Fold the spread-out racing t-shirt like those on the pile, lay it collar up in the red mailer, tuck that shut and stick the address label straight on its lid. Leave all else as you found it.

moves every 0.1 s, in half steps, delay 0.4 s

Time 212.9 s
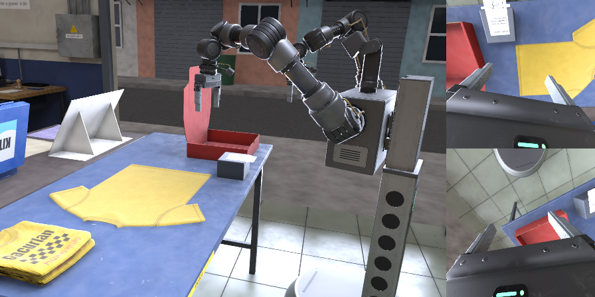C516 R586563663500600500447500415110e649478687 L491563591500600500447500415110e538498549

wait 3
Re495494504 Le496496495
R500502500
Re490486506 L500502500e491490489
Re490484506 Le489490488
Re488478508 Le487486485
Re485480508 Le487488488
Re484478509 Le485484486
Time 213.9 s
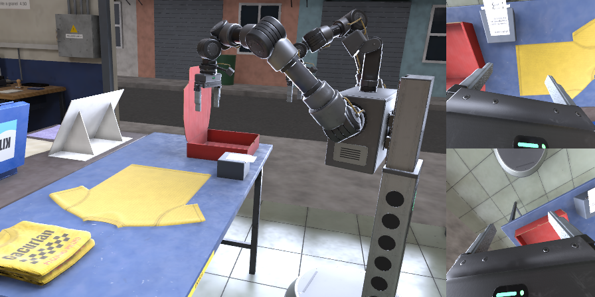C516 R586563663500600500447500415110e648477688 L491563591500600500447500415110e537497549

Re481476509 Le485484486
Re480474510 Le485482486
Re477472510 Le485480486
Re475470508 Le484480488
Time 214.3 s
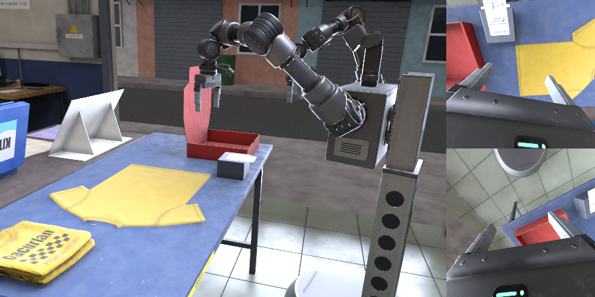C516 R586563663500600500447500415110e646473689 L491564591500600500447500415110e535495546

Re473470508 Le481480487
Re473470508 Le482480489
Re473472508 Le484478490
Re471472507 Le485480492
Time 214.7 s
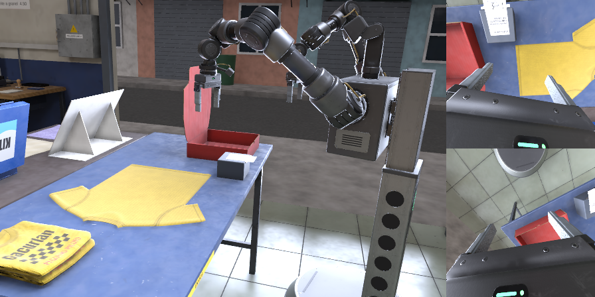C516 R586563663500600500447500415110e642468691 L491563591500600500447500415110e532491544

Re471474507 Le485478492
Re470474505 Le485480495
Re470476505 Le485480495
Re470476505 Le485480495
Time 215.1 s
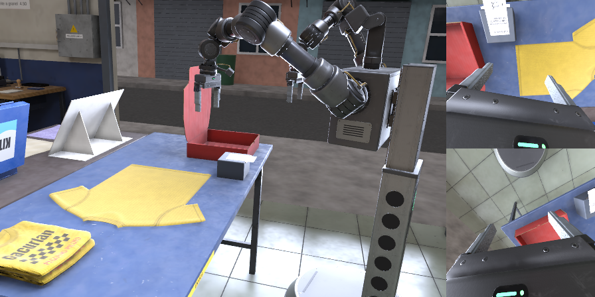C516 R586563663500600500447500415110e636462692 L491564591500600500447500415110e528487542

Re470478505 Le486480496
Re469478504 Le487480498
Re469478504 Le487480498
Re469478504 Le487480498
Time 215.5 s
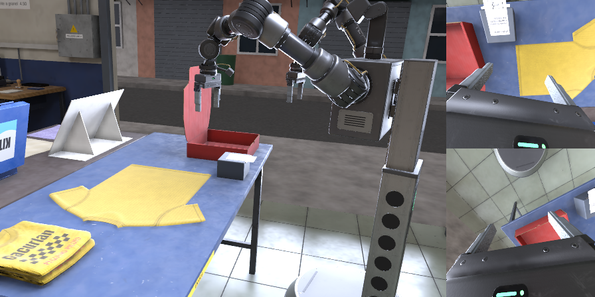C516 R586563663500600500447500415110e630456693 L491564591500600500447500415110e525482540

Re469480504 Le487480498
Re467482502 Le487480501
Re467482502 Le487480501
Re467482502 Le489480502
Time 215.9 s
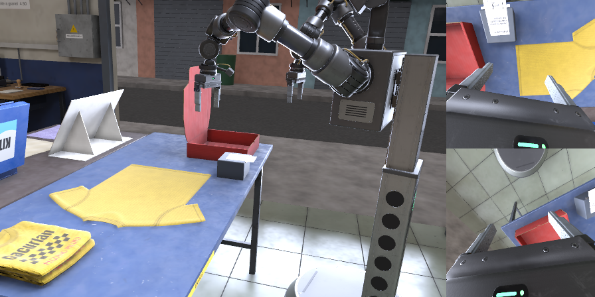C516 R586563663500600500447500415110e624452694 L491564591500600500447500415110e523478540

Re470484502 Le489480502
Re476488503 Le491484502
Re482490500 Le493488501
R500498500e486492502 L502498499e494490500
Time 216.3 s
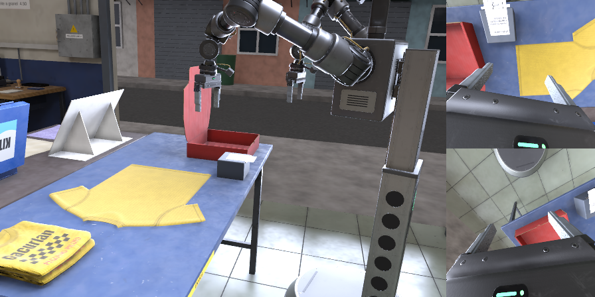C516 R586563663500600500447500415110e617448695 L491564591500600500447500415110e520474540

Re489492502 Le496490501
L500496500
Re493496501 Le498494501
R501498502
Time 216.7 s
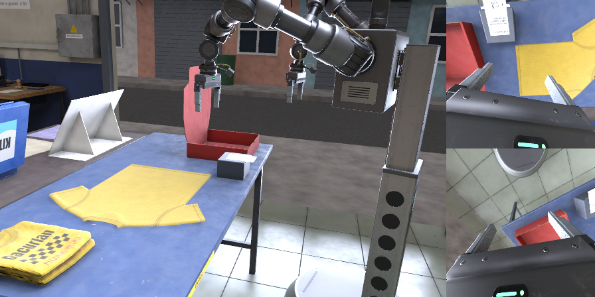C516 R586564663500600500447500415110e612446695 L491564591500600500447500415110e518471540

hold
hold
hold
hold
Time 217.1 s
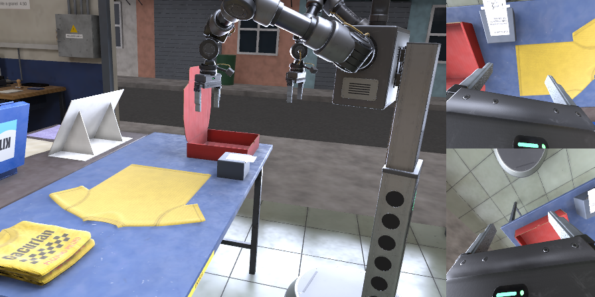C516 R586563663500600500447500415110e610445695 L491563591500600500447500415110e517469540

B500500503
B500500510
B500500518
B500500525
R499498496 L499500496 B500500532
B500500539
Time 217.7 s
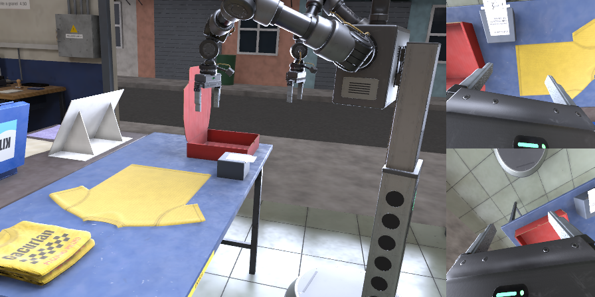C516 R586563663500600500448500415110e610445695 L491563591500600500447500415110e517469540

B500500546
B500500551
L502500499 B500500556
B500500562
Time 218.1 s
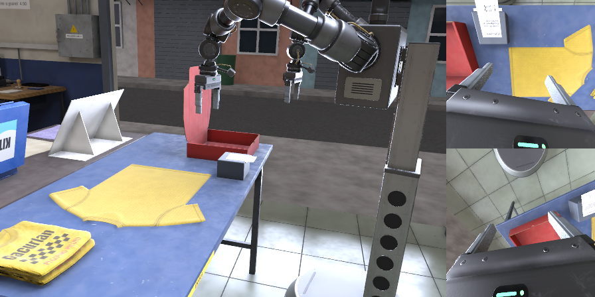C516 R581563658500600500454500411110e603445692 L491563579500600500454500411110e522469531

R500500497 B500500567
L502498499 B500500572
L503498497 B500500575
B500500577
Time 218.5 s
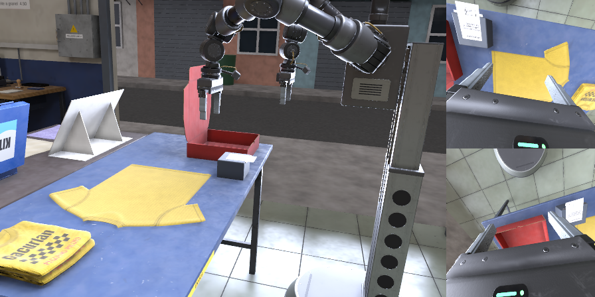C516 R572563646500600500468500405110e588445682 L496563554500600500468500405110e533469511

B500500580
B500500582
B500500582
B500500582
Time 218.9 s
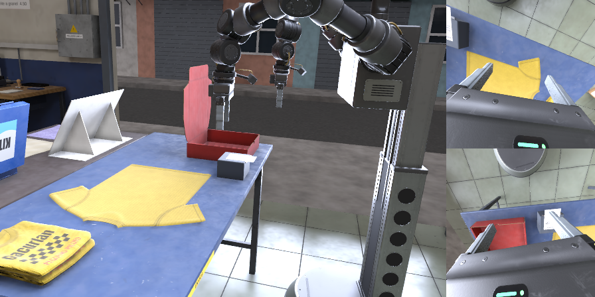C516 R563563627500600500489500401110e571445666 L508563521500600500489500401110e554469486

B500500583
B500500582
B500500579
B500500578
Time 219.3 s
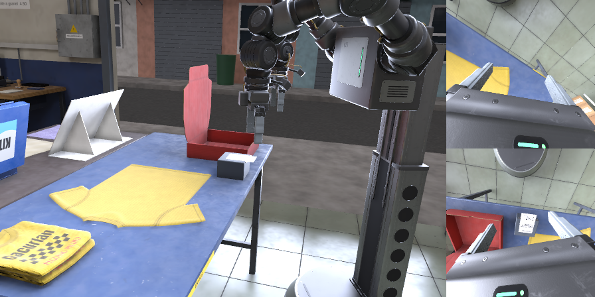C516 R557563603500600500514500401110e555445643 L531563487500600500514500401110e584469465

B500500575
B500500571
B500500566
B500500561
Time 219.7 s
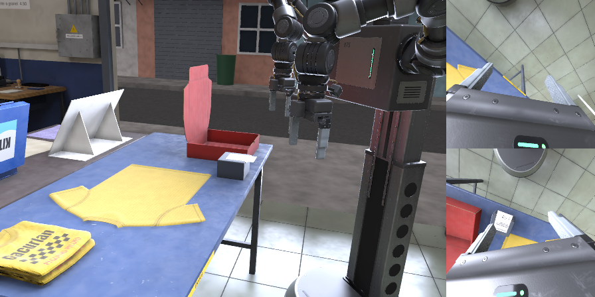C516 R558563579500600500538500408110e546445617 L561563460500600500538500407110e618469452

B500500556
B500500550
L498500501 B500500544
B500500538
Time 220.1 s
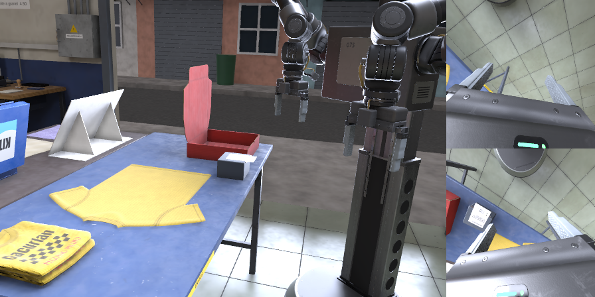C516 R564563558500600500557500418110e544445593 L593563443500600500557500418110e650469447

L497500500 B500500530
R497500503 B500500523
L497498503 B500500517
L497498503 B500500510
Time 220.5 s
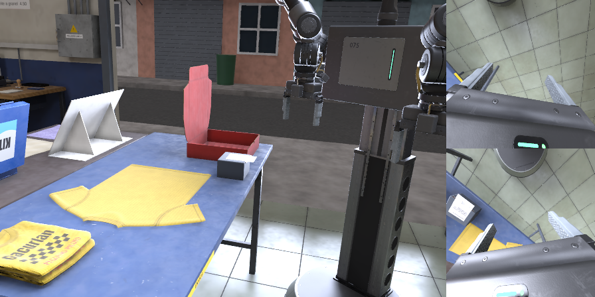C516 R571563545500600500570500428110e545445576 L617563435500600500569500428110e673469448

B502500503
B508500499
R498500501 L497500500 B516500499
B526500500
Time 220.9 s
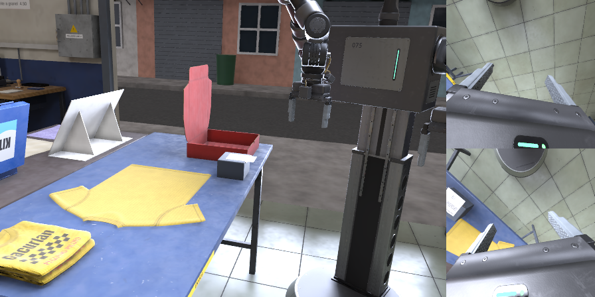C516 R574563539500600500574500433110e547445568 L629563433500600500574500433110e684469450

B535500500
B543500500
B549500500
B556500500
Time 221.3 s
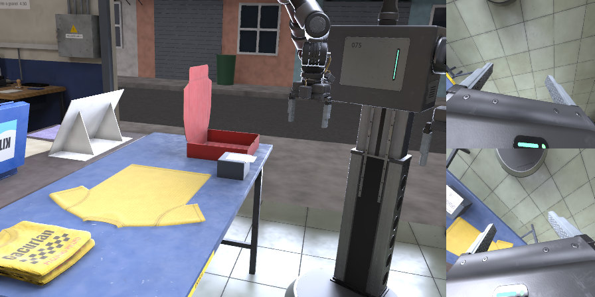C516 R573563537500600500575500434110e545445565 L628563431500600500575500434110e682469448

B560500500
B564500501
B567500501
B568500501
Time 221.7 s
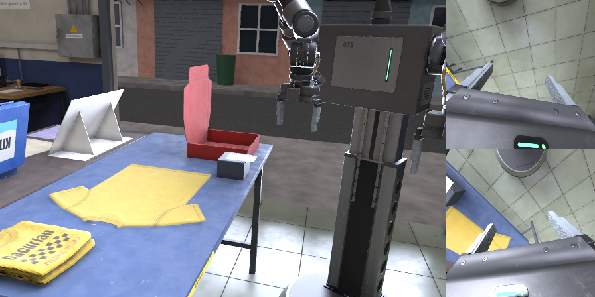C516 R561563522500600500575500434110e533445551 L616563417500600500575500434110e670469434

B567500500
B565500500
B562500500
B559500501
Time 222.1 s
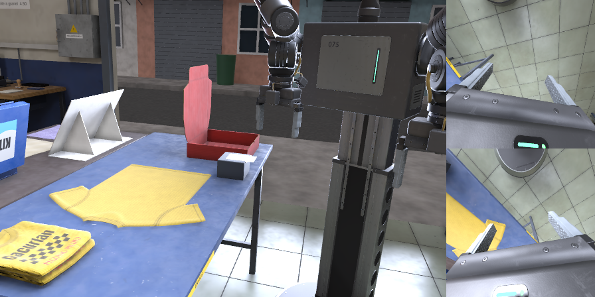C516 R542563501500600500575500434110e514445530 L598563396500600500575500434110e652469413

B553500501
B547500501
B539500500
B530500500
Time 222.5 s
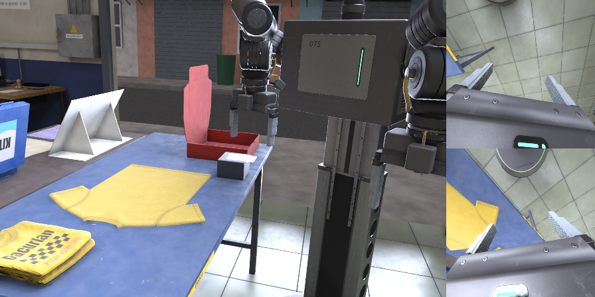C516 R523563479500600500575500434110e495445508 L578563373500600500575500434110e633469392

B522500500
B513500500
B505500499
B502500495
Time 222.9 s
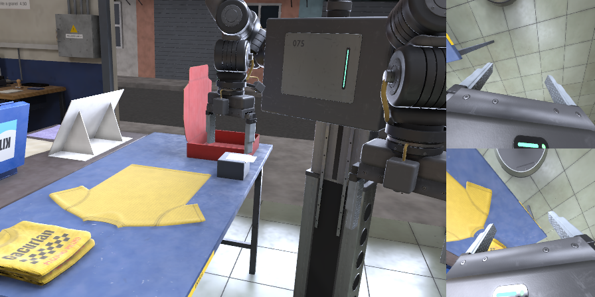C516 R509563463500600500575500434110e482445492 L565564357500600500575500434110e619469376

B503500487
B506500479
L494502500 B508500471
B511500464
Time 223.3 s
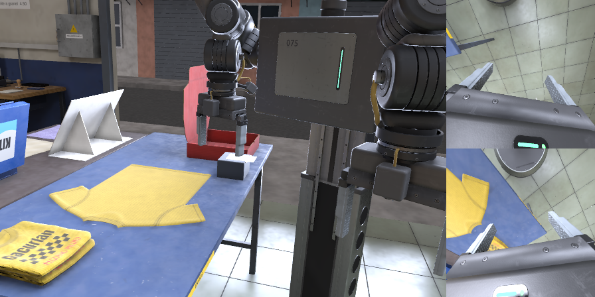C516 R505563458500600500575500434110e477445487 L560563353500600500575500434110e615469371

L494500500 B513500457
B515499450
R500500503 B517499443
L497500503 B518499438
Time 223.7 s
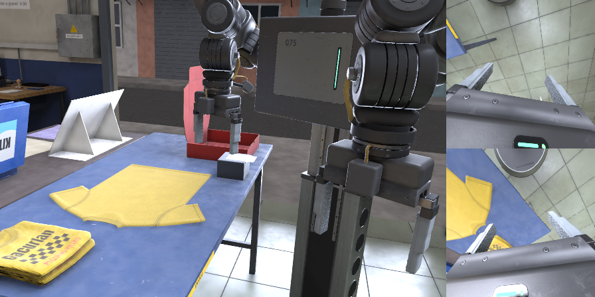C516 R501563461500600500571500430110e474445492 L550563353500600500571500430110e605469368

B520499434
B521499429
B522498425
R500498503 B523498421
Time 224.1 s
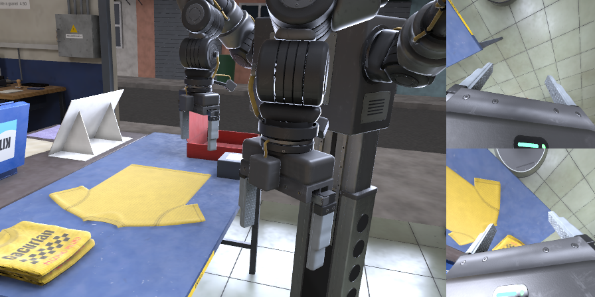C516 R489563470500600500560500420110e468445504 L521563355500600500560500420110e578469362

B524498421
B524498421
B525498418
B525498419
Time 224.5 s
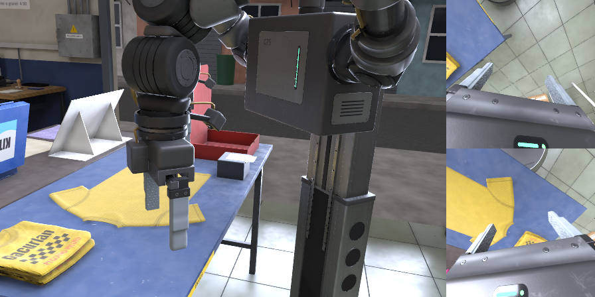C516 R475563485500600500542500409110e461445523 L481564366500600500542500409110e539469360

B525498420
B523498422
B523498423
B522498427
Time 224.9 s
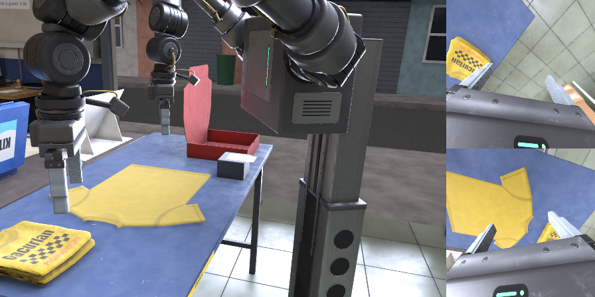C516 R463563506500600500518500402110e459445546 L440563389500600500518500402110e494469369

B521498430
B519498435
B518499440
B516499448
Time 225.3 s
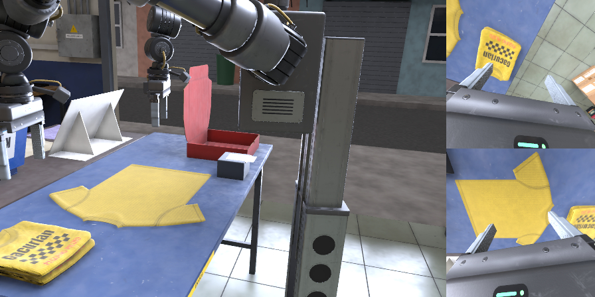C516 R457563529500600500494500400110e463445568 L406563421500600500493500400110e454469388

B514499452
L503498497 B513499457
R502500499 B510499466
L502500499 B508499474
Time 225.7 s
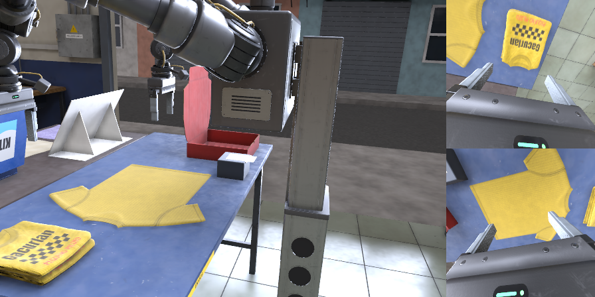C516 R456563546500600500476500403110e470445586 L386563449500600500475500403110e424469412

L502500496 B506499481
R502498496 B503499488
R499498496 L502498496
L502498496
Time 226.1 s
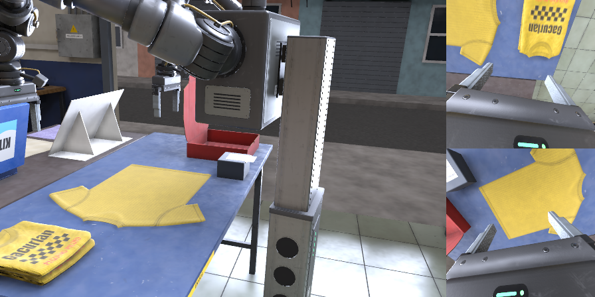C516 R457563561500600500461500408110e476445596 L374563475500600500461500408110e409469429

hold
hold
hold
R491502511500506500460e499512520 L501502513500506500460e495508507 B500500500
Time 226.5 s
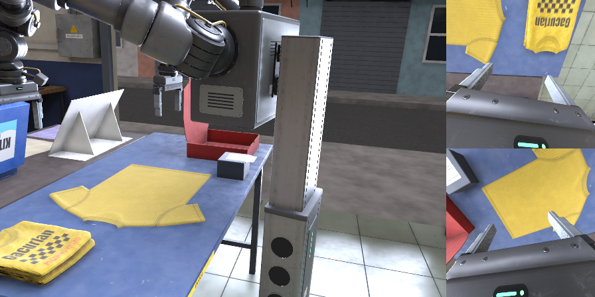C516 R458563564500600500458500409110e478445599 L372563482500600500458500409110e404469434

R482502522500512500460e497524540 L501504526500512500460e491518514
R473504529500516500460e497534551 L502506536500516500460e487524522
R468506536500518500500e495536549 L500506543500518500460e487524528
R466510540500520500460 L500510545500520500470
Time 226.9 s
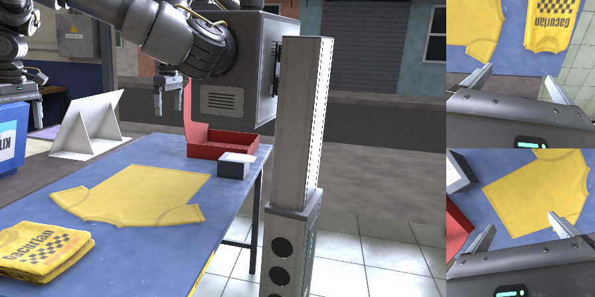C516 R458563564500600500458500409110e478445599 L372563481500600500458500409110e404469434

R463512540500522500464 L501514547500522500500
R462516542500524500500 L503518548500526500500
R460518543501526502500e493542538 L502520551500528500500
R459524547501528502500 L499524554500528500500
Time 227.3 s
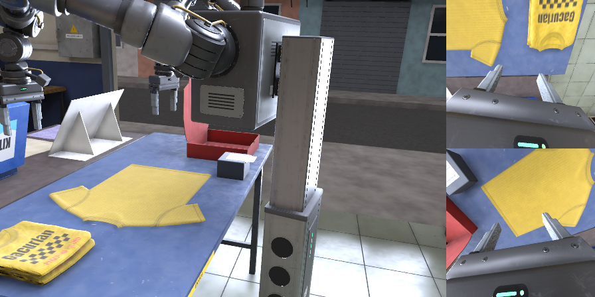C516 R453564569500600500449500414080e477451607 L372564488500600500449500414066e402473438

R459528550500530500500 L499528557500530500500
R457532548500532500500 L499532557500532500500
R459536547500532500500e490548525 L501536552500532500500
R460540546501532502500e488560529 L502540551501532502500e494538548
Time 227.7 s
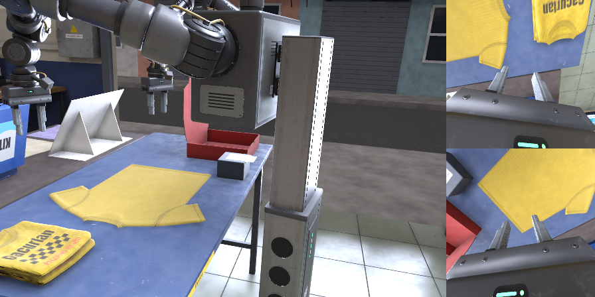C516 R445567577500600500435500424044e476457614 L372568497500600500435500424050e400475447

R460544546501534502500 L502544551501534502500
R460548546501536502500 L501548550500534500500
R462550544500534500500 L500552548500536500500
R465554542500534500500e490566519 L501554544500536500500
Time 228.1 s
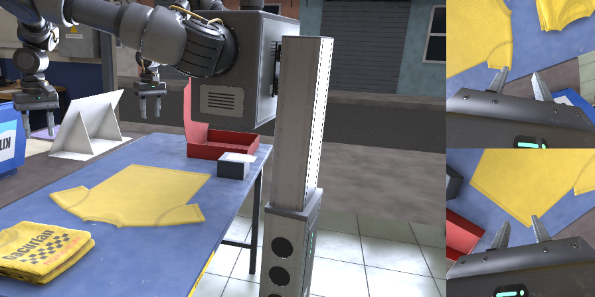C516 R436573587501600500420500440044e474466619 L372574509501600500420500440050e399479459

R469556538501534502500e490570516 L502554541501536502500e501548544
R474558537501534502500 L502556538501534502500
R474558534501534502500 L501556534500534500500
R475558530500534500500 L501556531500534500500e505550539
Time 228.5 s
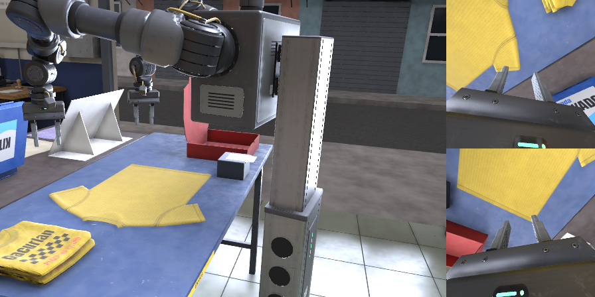C516 R428583596501600500408500461044e472477623 L372584519500600500408500461050e399487470

R477558528500534500500 L501558528500532500500e509554537
R481556527501532502500e495564504 L500556524501530502500e509548529
R486556523501530502500e498568504 L500556521501530502500e508548530
R487556522501524502500 L502554520501524502500e509550529
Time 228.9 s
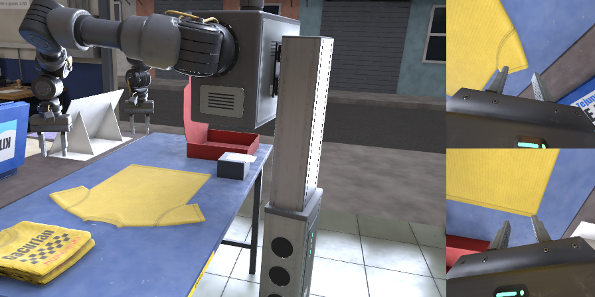C516 R422594604500600500401500484044e469490625 L372595527500600500401500485050e400497479

R489558518500518500500 L503558516500518500500e514552531
R489560515500516500500 L501560513500516500500e518554527
R492562515500516500500 L498560510500514500500e520558525
R494560511501514502500 L499556511501512502500e518556524
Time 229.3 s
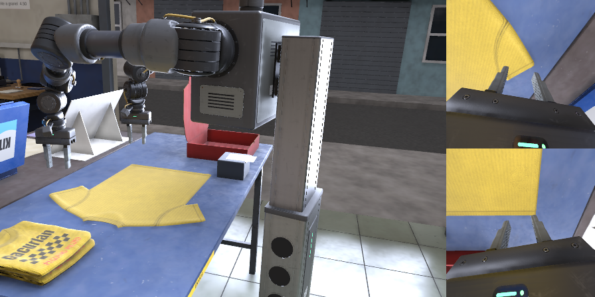C516 R418606609500600500400500507044e468503625 L372607532500600500400500508050e402507486

R495556510501512502500 L502554509501512502500e520552523
R497548508500510503500 L501546504498510501500e525548523
R497540505498508501500 L500538503498508501500
R500524503500504500500 L500524503
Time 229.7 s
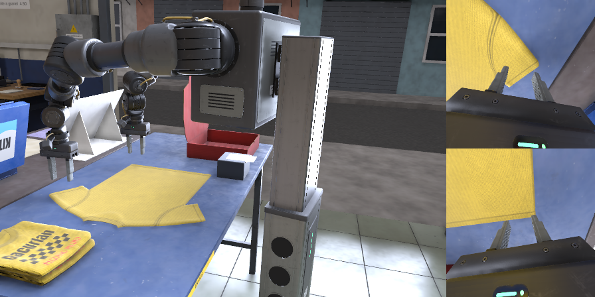C516 R416618613501600500402501519044e466514622 L372619535501600500402501520050e405518492

hold
hold
hold
hold
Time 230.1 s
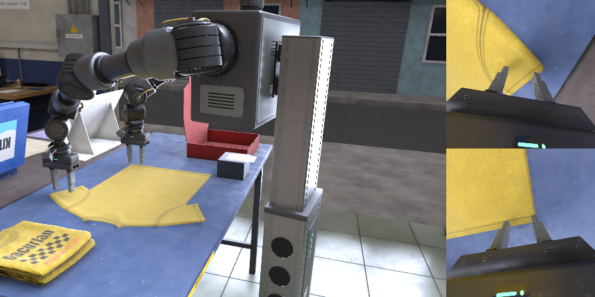C516 R415629614500600500404500527044e466523619 L373629536500600500404500527050e410528497

hold
R498502501 L500502500
R500506500 L500504500
R502508499 L502506499
